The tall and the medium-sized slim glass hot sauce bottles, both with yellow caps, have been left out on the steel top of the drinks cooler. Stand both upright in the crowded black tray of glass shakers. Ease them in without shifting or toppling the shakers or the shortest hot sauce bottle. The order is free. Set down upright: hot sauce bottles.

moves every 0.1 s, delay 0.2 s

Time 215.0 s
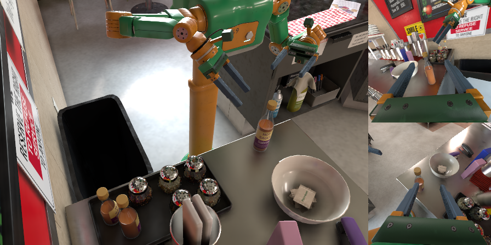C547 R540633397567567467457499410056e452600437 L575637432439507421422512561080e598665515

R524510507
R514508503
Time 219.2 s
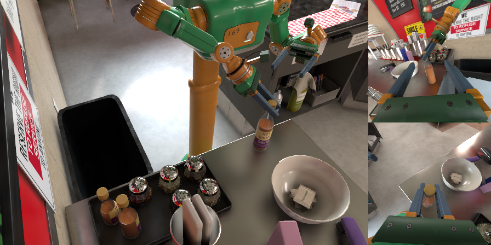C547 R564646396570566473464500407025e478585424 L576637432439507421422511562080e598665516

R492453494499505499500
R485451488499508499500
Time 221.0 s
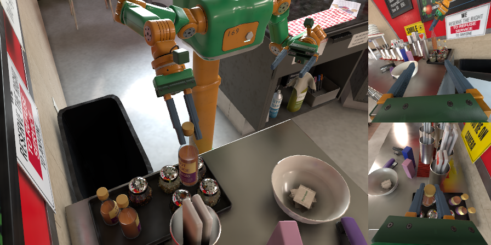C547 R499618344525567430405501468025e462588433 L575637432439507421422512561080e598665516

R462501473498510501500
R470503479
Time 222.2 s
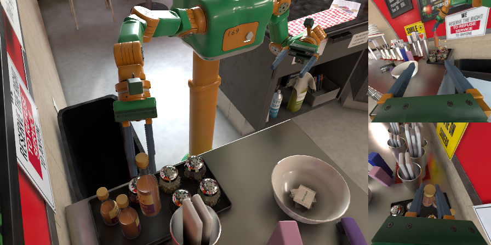C547 R478621328512566426401500484025e471592423 L575637432439507421422512561080e598665516

R503498504
hold
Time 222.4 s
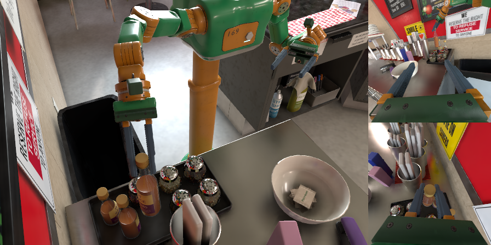C547 R478621328512566426401500484025e471592423 L575637432439507421422512562080e598665516

hold
hold
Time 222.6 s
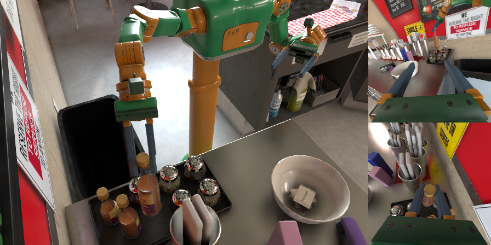C547 R478621328512566426401500484025e471592423 L575637432439507421422512562080e598665516

R501505503
R501513504
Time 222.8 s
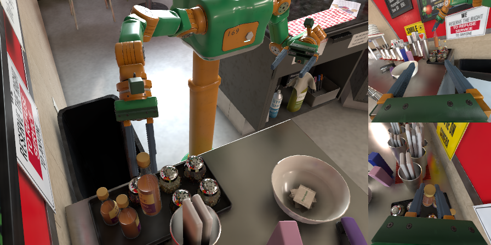C547 R478621328512566426401500484025e471592423 L575637432439507421422512562080e598665516

R502522505501500500500
R502528505502500499500
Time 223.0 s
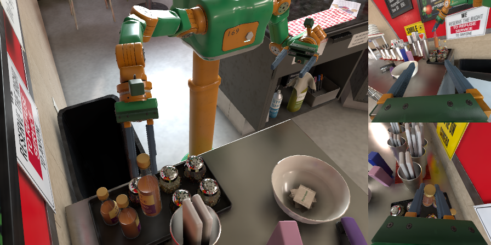C547 R478623328512566426401500484025e470592423 L575637432439507421422512562080e598665516

R502530505502500499500
R501529505
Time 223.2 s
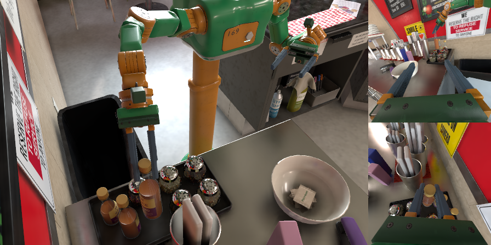C547 R478628328512566426401500484025e468593424 L575637432439507421422512562080e598665516

R501525504
R501521504
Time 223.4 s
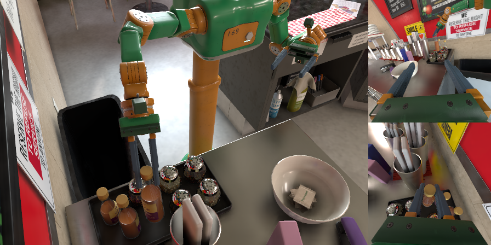C547 R479635328512567427401501484025e467595424 L575637432439507421422512562080e598665516

R501517504
R501513504501500500500
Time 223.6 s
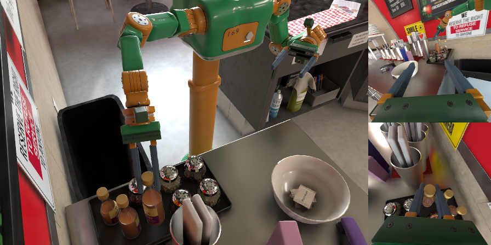C547 R479640328512567427401501484025e466597424 L575637432439507421422512561080e598665516

R500509503
R500505503
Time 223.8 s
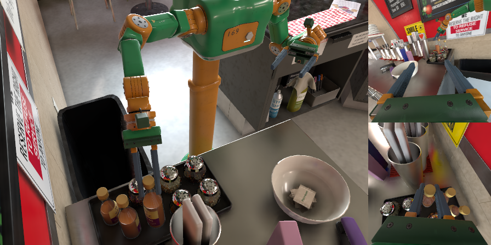C547 R479644329512567427401501484025e466598424 L575637432439507421422512561080e598665516

R501502503
R501501503
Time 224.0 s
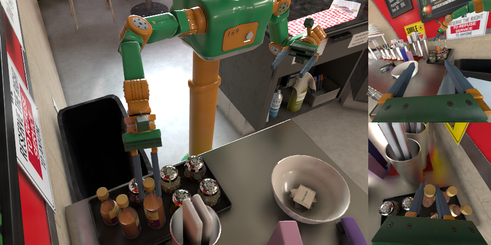C547 R478646329513568427401501484025e466599423 L575637432439507421422512561080e598665516

hold
hold
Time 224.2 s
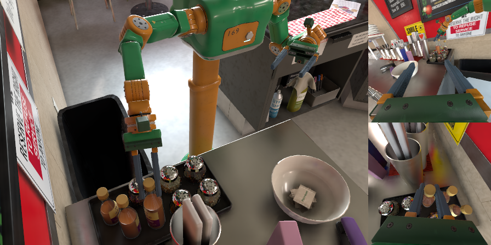C547 R479646329512567427401501484025e466599423 L575637432439507421422512561080e598665516

R500501502501500500521
hold
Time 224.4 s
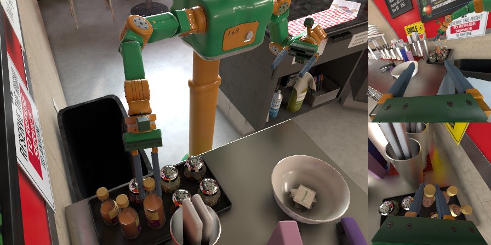C547 R479646329512567427401501484025e466599423 L575637432439507421422512562080e598665516

hold
hold
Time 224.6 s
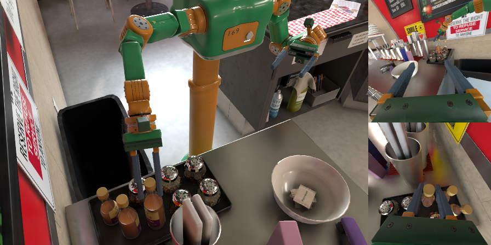C547 R479646329512568427401501484042e466599423 L575637432439507421422512562080e598665516

R501498502
hold
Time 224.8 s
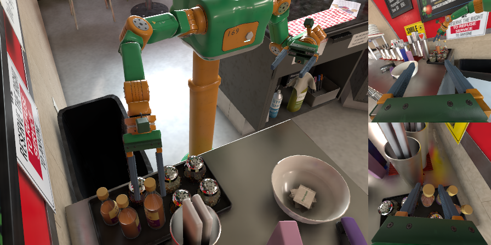C547 R478647329512568428401501484046e466599423 L575637431439507421422512562080e598665516

hold
R501498503
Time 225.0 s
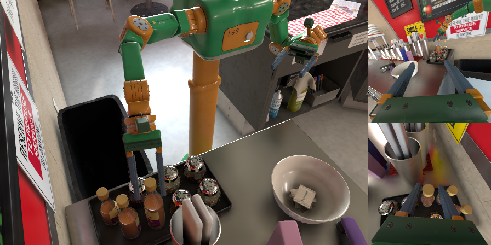C547 R479646329512568428401501484046e466599423 L575637432439507421422512561080e598665516

R500496505e495503503
R499493509e492500507
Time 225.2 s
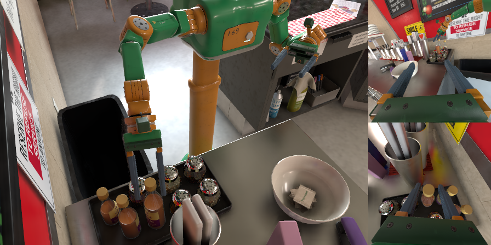C547 R479646329512568428401501484046e466599423 L575637432439507421422512561080e598665516

R498487515
R498481522
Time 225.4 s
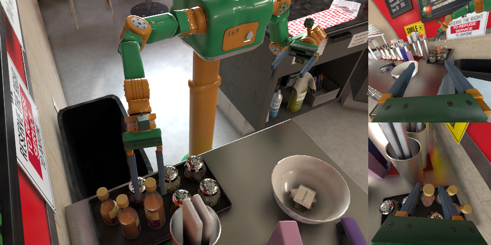C547 R478646330512568428401501484046e465599424 L575637432439507421422512562080e598665516

R498475526
R498469528
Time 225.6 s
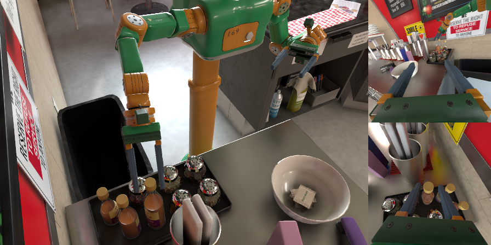C547 R478643333512568427401501484046e463598426 L575637432439507421422512562080e598665516

R497467525500499500500
R498468519
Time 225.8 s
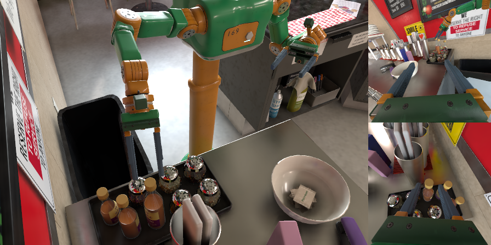C547 R477637338512568427401501485046e459598431 L575637432439507421422512562080e598665516

R499473513
R500478509
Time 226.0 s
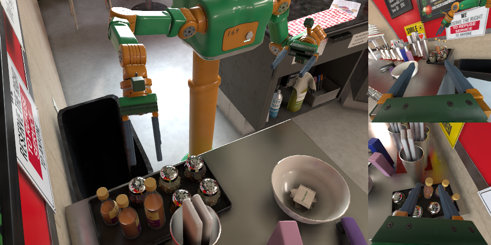C547 R476630343513567427401501484046e455598435 L575637432439507421422512562080e598665516

R500485505
R500493503
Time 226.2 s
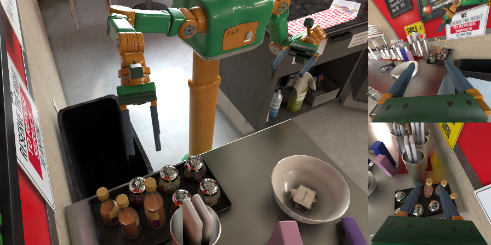C547 R476625345513567427401501484046e455597436 L575637432439507421422512562080e598665515

hold
hold
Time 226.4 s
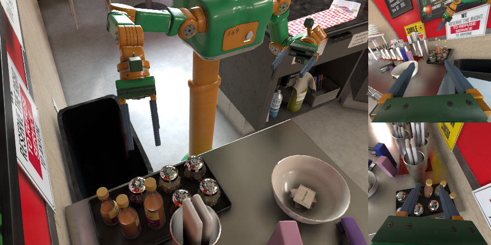C547 R476622345513568427401501484046e455595437 L575637432439507421422512562080e598665515

hold
hold
